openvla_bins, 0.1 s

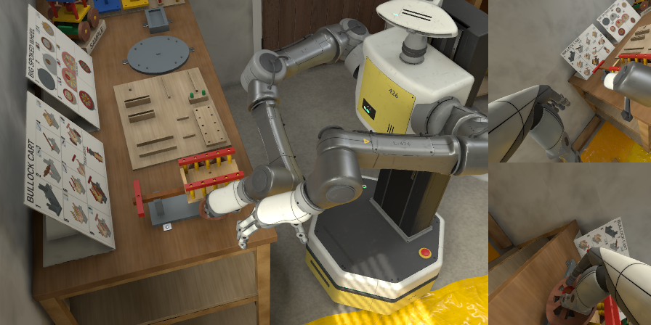R -61 131 1356, -11 23 97, -96 22 -16, 8, tips 16 33 134, 17 68 136, 7 47 80, -11 43 71. L 63 150 1048, 3 67 74, 100 2 -6, 104, tips 9 10 133, 25 -112 135, 7 -113 135, -11 -113 131. Base. Camera 1174, -3 -67 -74

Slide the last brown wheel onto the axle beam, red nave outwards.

127 126 130 128 128 128 21 128 128 128 128 128 128 128 128 128 128 128 128 128 128 128 128 128 128 255 128 128 128 128 128 128 128 128 128 128 128 128 128 128 128
